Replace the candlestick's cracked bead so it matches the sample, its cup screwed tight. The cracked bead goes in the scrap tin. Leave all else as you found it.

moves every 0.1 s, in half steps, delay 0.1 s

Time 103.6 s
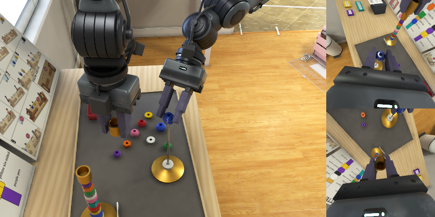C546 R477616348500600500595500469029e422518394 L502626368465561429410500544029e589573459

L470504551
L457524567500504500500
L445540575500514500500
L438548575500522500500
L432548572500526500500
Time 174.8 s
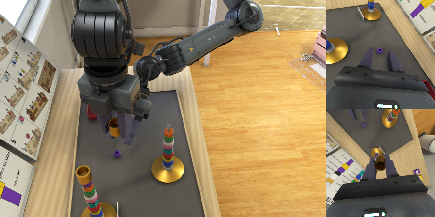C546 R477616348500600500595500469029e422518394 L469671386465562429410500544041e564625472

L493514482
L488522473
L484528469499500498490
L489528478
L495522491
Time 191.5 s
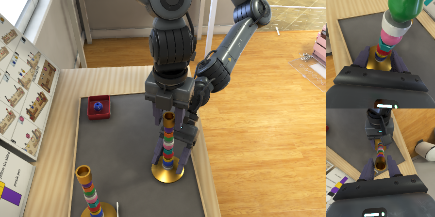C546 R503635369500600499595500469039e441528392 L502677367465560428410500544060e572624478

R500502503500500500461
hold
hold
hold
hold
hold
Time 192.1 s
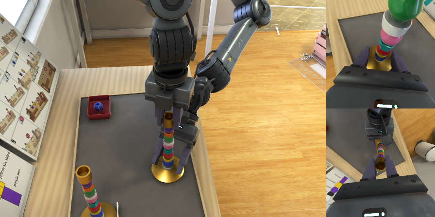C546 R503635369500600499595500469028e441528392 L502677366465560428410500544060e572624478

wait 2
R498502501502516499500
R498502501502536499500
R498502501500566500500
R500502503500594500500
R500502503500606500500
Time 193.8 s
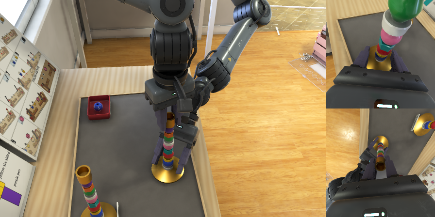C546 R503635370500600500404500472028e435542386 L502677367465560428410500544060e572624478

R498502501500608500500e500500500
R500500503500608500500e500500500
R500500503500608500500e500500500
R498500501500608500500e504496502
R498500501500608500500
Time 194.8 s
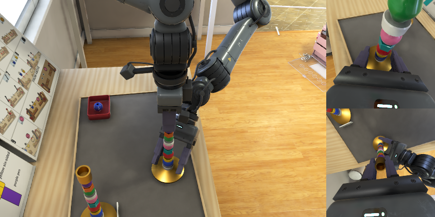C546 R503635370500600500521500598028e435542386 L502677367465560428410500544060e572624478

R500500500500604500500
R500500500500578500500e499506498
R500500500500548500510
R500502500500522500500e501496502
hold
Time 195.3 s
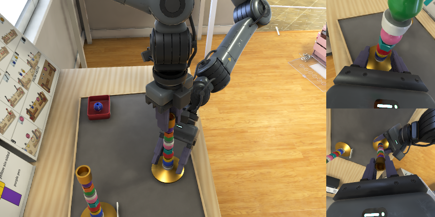C546 R503635370500600500574500567028e435543386 L502677367465560428410500544060e572624478

hold
R500500503500492500500
R501500504500456500500
R500502503500418500500
R500502503500398500500e508474509
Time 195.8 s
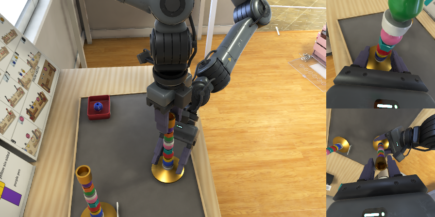C546 R503635369500600500549500587038e436541386 L502677367465560428410500544060e572624478

R498502504500394500500
R500500503500392500500
R500500503500392500500e513470513
R500500503501390502500
R498500501500390500500
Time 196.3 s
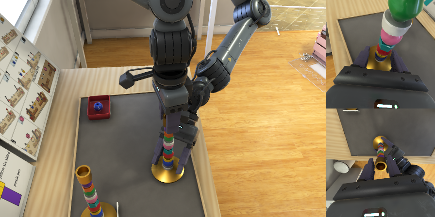C546 R503635370500600500450500587038e439533390 L502677367465560428410500544060e572623478

R498502501500392500500e502490506
R500502503500392500500e500502500
R501500502500392500500e497506497
R500500503500392500500
R500502503500392500500e500500500
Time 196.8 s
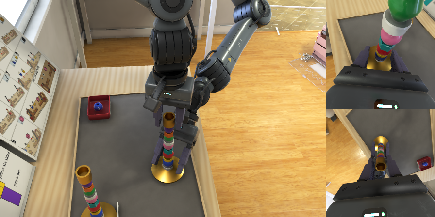C546 R503635369500600500400500501038e439531390 L502677366465560428410500544060e572624478

R500502503500390500500e499502498
R498502501500390500500e500500500
R500500503500390500500e499502498
R500500503500392500500e500500500
R500502503500392500500e501498502
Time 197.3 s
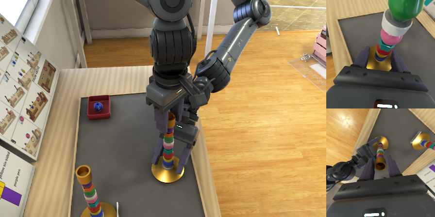C546 R503635369500600500449500414038e439532390 L502677367465560428410500544060e572624478

R500502503500392500500e500500500
R498500501500392500500e499502498
R500500500501390502500e500502500
R501502502501390502500e503502500
R500502503500392500500e500500500
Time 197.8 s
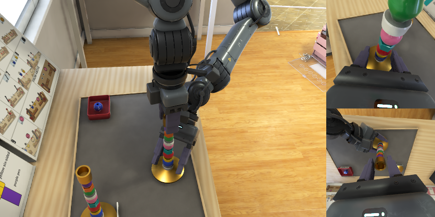C546 R503635369500600500549500413038e439532390 L502677366465560428410500544060e572624478

R500502503500394500500e497500500
R500500503500408500500
R500500503500430500500
R498500501501460502500
hold
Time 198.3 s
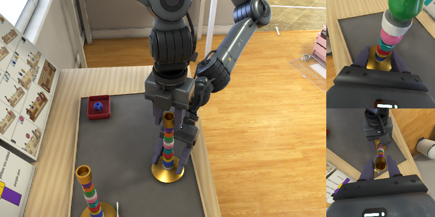C546 R503635369500600500595500469038e440530391 L502677367465560428410500544060e572624478

hold
R500502503500500500462
hold
hold
hold
hold
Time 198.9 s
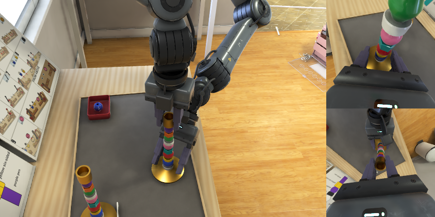C546 R503635369500600500595500469030e440530392 L502677367465560428410500544060e572624478

hold
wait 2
R500502503500516500500
R500502503500536500500
R500502503500568500500
R500502503500594500500
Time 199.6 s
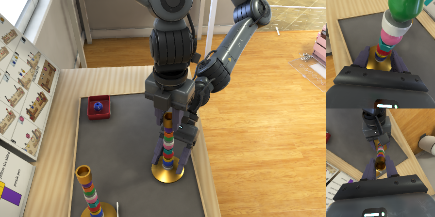C546 R503635369499600500582500443030e439532390 L502677366465560428410500544060e572624478

R500502503500604500500
R501502502499606498500
R501502502499608498500
R501502502499608498500
R501502502499608498500
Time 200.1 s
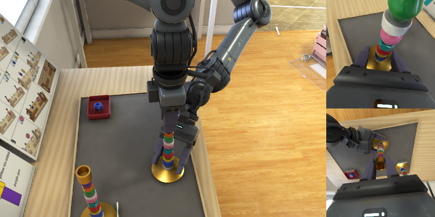C546 R503635370499600500495500400030e436540387 L502677367465560428410500544060e572624478

R501502502499608498500e495516494
R501502502500608500500e499504498
R500502500500608500500e499504498
R500502500500608500500e500500500
R500502500500608500500e501496502
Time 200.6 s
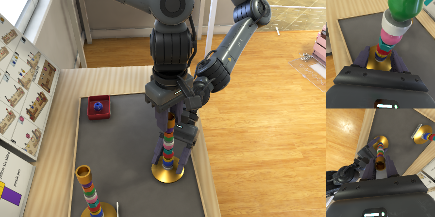C546 R503635370500600500412500453030e435542386 L502677367465560428410500544060e572624478

R500502500500608500500e500500500
R500502500500608500500e500500500
R500502500500608500500e500502500
R499502498498608501500e500500500
R499500498498608501500e500500500
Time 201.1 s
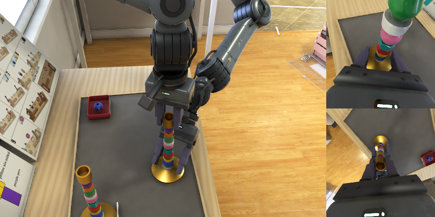C546 R504635370500600500415500552030e435542386 L502677367465560428410500544060e572624478

R499500498500608500500e501496502
R497500500500608500500
R498500501498606501500e500498500
R497500500500608500500e503498500
R497500500500608500500e501496502
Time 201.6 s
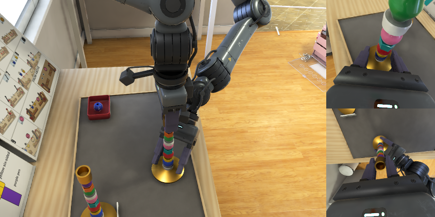C546 R504635370500600500501500600030e435543386 L502677367465560428410500544060e572624478

R498500501500608500500e501496502
R498500501500604500500e501494502
R497500503500578500500
R497502503500548500510
R498502501501522502509
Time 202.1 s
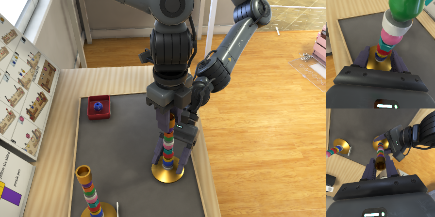C546 R504635369500600500573500569030e435543386 L502677366465560428410500544060e572624478

hold
R497502503500500500500
hold
hold
R503500503500492500500
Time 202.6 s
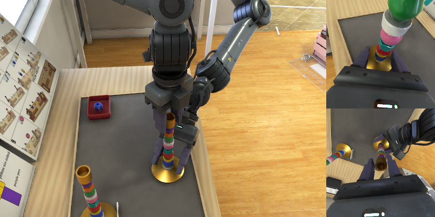C546 R503636369500600500575500567039e435543386 L502677366465560428410500544060e572624478

R501500502500456500500
R500500503500418500500e506476508
R500502503500400500500
R500502503500394500500
R498500501500392500500e510470512
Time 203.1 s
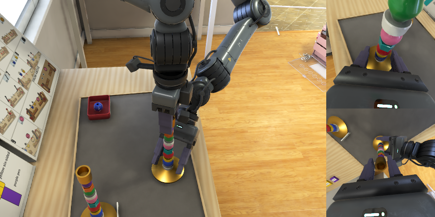C546 R503636369500600500511500599039e437538387 L502677367465560428410500544060e572624478

R498500501500390500500
R500500503500390500500
R500502503500392500500
R500500503500392500500e506484508
R500500503500392500500e501496502
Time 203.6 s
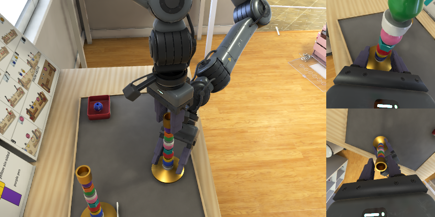C546 R503635369500600500419500559039e439532390 L502677367465560428410500544060e572624478

R500502503500392500500e497506497
R498502501500390500500e500500500
R500500503500390500500e500500500
R500500503500392500500e503500500
R498502501500392500500e503500500
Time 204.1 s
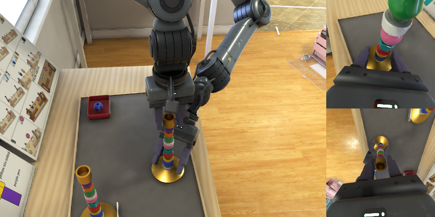C546 R503635369500600500408500460039e439532390 L502677367465560428410500544060e572624478

R501502502500392500500e499504498
R500502503500392500500e500502500
R500500503500390500500e501498502
R500500503500390500500e501496502
R500502503500392500500e500500500
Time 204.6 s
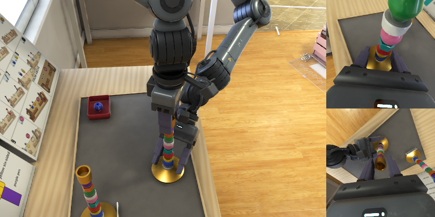C546 R503635369500600500488500401039e439532390 L502677367465560428410500544060e572624478

R500502503500392500500e499502498
R498500501500392500500e499502498
R498500501500392500500e500500500
R500502503501394502500e503502500
R500502503501408502500
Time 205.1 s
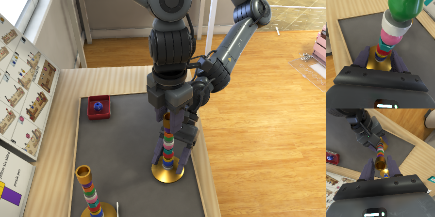C546 R503635369500600500579500439039e439532390 L502677366465560428410500544060e572624478

R501502502500428500500
R501500502500460500500
R500500503
hold
R498502501500500500462
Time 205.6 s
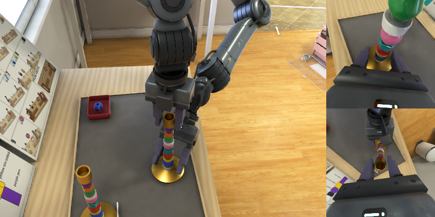C546 R503636369500600500595500469039e440530391 L502677366465560428410500544060e572624478

hold
R500500503
hold
hold
hold
hold
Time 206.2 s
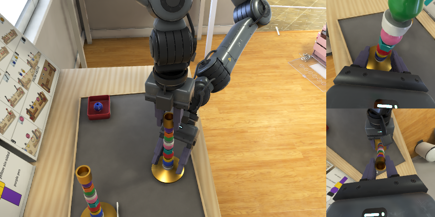C546 R503635369500600500595500469029e440530391 L502677366465560428410500544060e572624478

hold
R500502503500516500500
R500502503500536500500
R500502503500566500500
R500502503500594500500
R500502503500606500500
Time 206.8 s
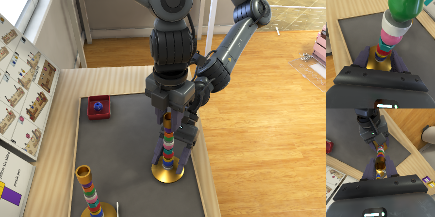C546 R503635369500600500570500428029e438534389 L502677366465560428410500544060e572624478

R500502503500608500500
R501502502499608498500
R501502502499606498500
R501502502499606498500
R501502502499608498500e491522492
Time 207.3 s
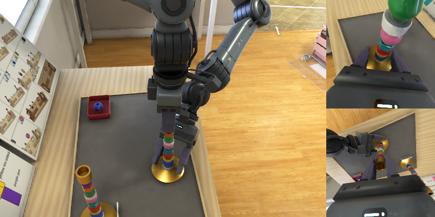C546 R503635370499600500474500403029e436542386 L502677366465560428410500544060e572624478

R500502500499608498500e496504498
R500502500500608500500e500500500
R500502500500608500500e500500500
R500502500500608500500e498494501
R500502500500608500500e500500500
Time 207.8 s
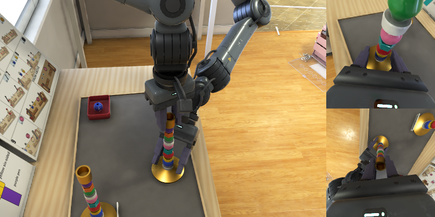C546 R503635370500600500404500473029e436542386 L502677367465560428410500544060e572624478

R500502500500606500500e500500500
R500502500500608500500e500502500
R498502501498608501500e500500500
R498502501498608501500e500500500
R498502501500608500500e501496502
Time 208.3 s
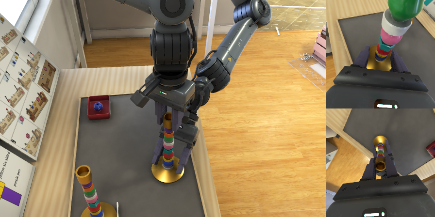C546 R504636370500600500427500569029e435542386 L502677367465560428410500544060e572624478

R498502501500608500500
R498502501500608500500e500500500
R498502501500608500500
R498502501500608500500e500498500
R498502501500608500500e501494502
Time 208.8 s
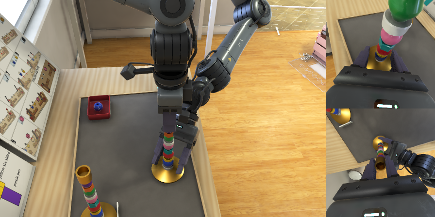C546 R504636370500600500522500598029e435543386 L502677367465560428410500544060e572624478

R498502501500602500500e501494502
R498502501500578500500
R498502501500548500500
R498502501500522500500
hold
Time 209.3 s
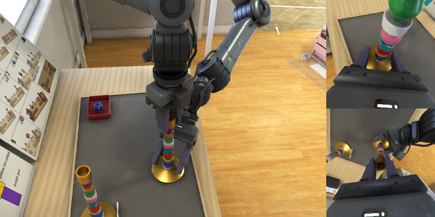C546 R504636369500600500574500567029e435543386 L502677367465560428410500544060e572624478

hold
R498502501500500500510
R498502501500500500509
hold
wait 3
R501500504500498500500
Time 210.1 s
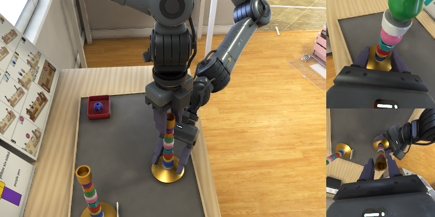C546 R503636369500600500575500567038e435544386 L502677366465560428410500544060e572624478

R501500504500484500500
R500502503500466500500e504486505
R500502503500434500500
R500500503500406500500
R500500503501396502500e509472511
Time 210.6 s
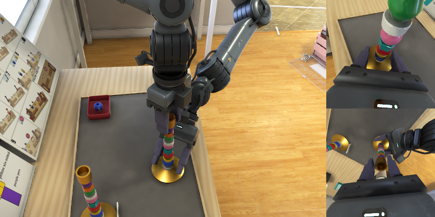C546 R503636369500600500544500590038e436540387 L502677366465560428410500544060e572624478

R498500501500392500500
R498502501500392500500
R500502503500392500500e512470514
R501500502500392500500
R500500503500392500500e505488506
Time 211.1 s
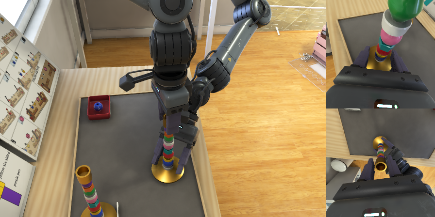C546 R503636369500600500446500584038e439532390 L502677367465560428410500544060e572624478

R500502503500392500500e499502498
R498502501500394500500e499502498
R500500503500394500500e500500500
R500500503500392500500e500502500
R500502503500392500500e501498502
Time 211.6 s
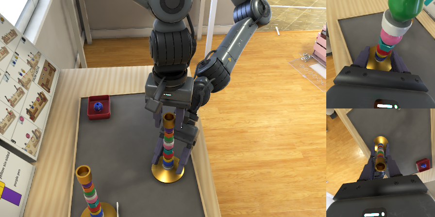C546 R503636370500600500400500497038e439532390 L502677366465560428410500544060e572624478

R500502503500392500500e500500500
R500500503500392500500e497504497
R500500500500392500500
R500502500500392500500e503500500
R500502503501392502500e500502500
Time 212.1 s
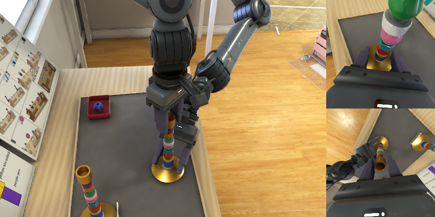C546 R503636369500600500452500412038e439532390 L502677366465560428410500544060e572624478

R500500503500394500500e500502500
R500500503500394500500e497504497
R498502501500392500500e499500498
R500502503500392500500e501498502
R500502503501392502500e501500502
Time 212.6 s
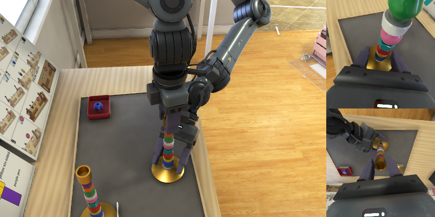C546 R503636369500600499550499414038e439532390 L502677366465560428410500544060e572624478

R500500503501396502500e501498502
R500500503500422500500
R500502503500452500500
R498502501500478500500
hold
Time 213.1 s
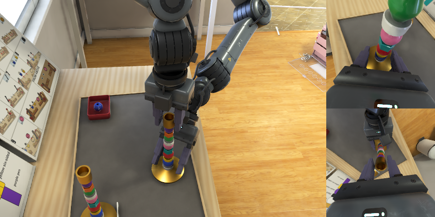C546 R503636370500600500595500468038e440531391 L502677366465560428410500544060e572624478

hold
R501500502500500500462
hold
hold
hold
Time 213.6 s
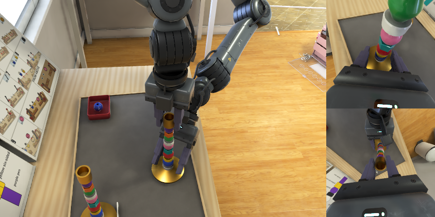C546 R503636369500600499595500469028e440530391 L502677366465560428410500544060e572624478

hold
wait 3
R500502503500516500500
R500502503500536500500
R500502503502566499500
R500502503502592499500
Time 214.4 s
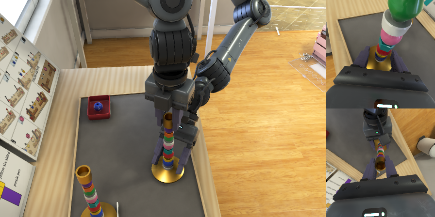C546 R503636369500600499587500451028e439533390 L502677366465560428410500544060e572624478

R500502503500604500500
R500502503500606500500
R500502503500606500500
R501502502500606500500
R501502502500606500500
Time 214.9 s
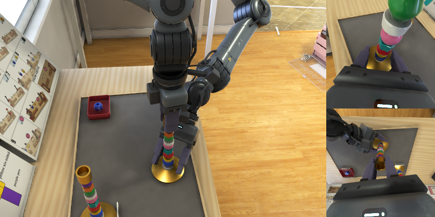C546 R503636370500600500506500400028e436541387 L502677367465560428410500544060e572624478

R501502502500606500500e493514495
R500502500500606500500e497500500
R500502500500606500500e497500500
R500502500500606500500e500500500
R500502500500606500500e500500500
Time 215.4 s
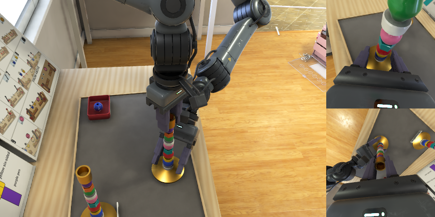C546 R503636370500600500419500442028e436542386 L502677367465560428410500544060e572624478

R500502500500606500500e500500500
R500502500500606500500e499504498
R500502500500606500500e500500500
R500502500498606501500e501496502
R498502501498606501500e500500500
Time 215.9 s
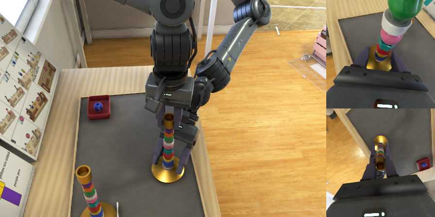C546 R504636370500600500408500538028e436542386 L502677367465560428410500544060e572624478

R498502501500606500500e500500500
R498502501500606500500e500500500
R498502501500604500500e500500500
R498502501500594500500e500500500
R498502501500582500500
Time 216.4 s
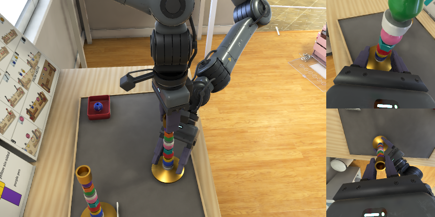C546 R504636370500600500482500598028e435542386 L502677367465560428410500544060e572624478

R498502501500572500500e501496502
R498500501500564500500
R498502501500556500500
R498500501500548500500e499504498
R498500501500542500500e501494502
